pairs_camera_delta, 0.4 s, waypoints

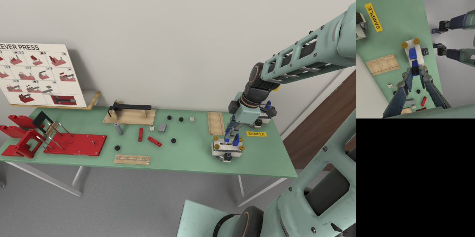R 217 58 639, -10 63 77, -9 77 -63, 19. Base. Camera 712, 0 -64 -77

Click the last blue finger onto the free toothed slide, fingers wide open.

position x=-2 y=+4 z=-1 rotation rx=-0.5 ry=+0.0 rz=-0.6 grip=-8 | base forward=+1 left=+0 turn_left=+0.0
